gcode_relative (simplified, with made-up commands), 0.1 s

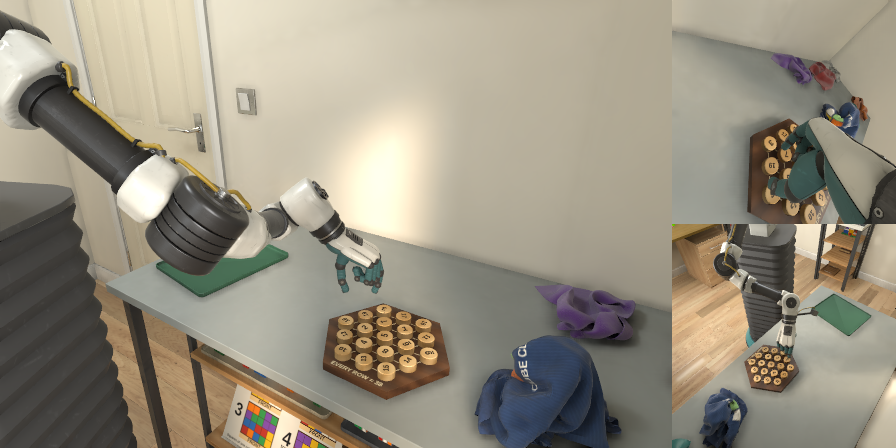R 295 -610 872, 0 0 -100, 12 -99 0, 29, tips 15 16 125, 15 77 126, 6 44 74, -10 40 63, -21 39 59. Base. Camera -492 -715 1359, 90 18 -40, 19 -98 -1

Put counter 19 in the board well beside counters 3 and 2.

G91 G1 X9.6 Y15.9 Z8.1
